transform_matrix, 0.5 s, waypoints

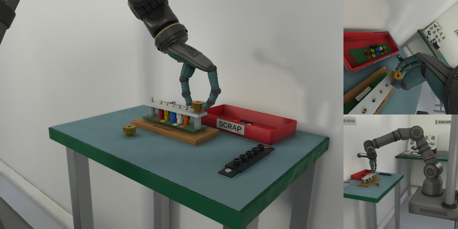R 492 18 73, 0 0 -100, 19 -98 0, 24, tips 14 20 104, 21 56 105, 5 57 105. Base. Camera 39 -319 206, 72 64 -27, 67 -74 0
matrix: 0.981 0.192 -0.001 0.492 0.192 -0.981 -0.001 0.018 -0.001 0.000 -1.000 0.073; gripper: 0.024; thumb: 0.014 0.020 0.104; index: 0.021 0.056 0.105; middle: 0.005 0.057 0.105
base: 0.000 0.000 0.000

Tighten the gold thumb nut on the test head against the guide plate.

matrix: 0.278 0.961 -0.007 0.490 0.961 -0.278 0.001 0.019 0.000 -0.007 -1.000 0.073; gripper: 0.033; thumb: 0.013 0.016 0.104; index: 0.021 0.062 0.105; middle: 0.005 0.062 0.105
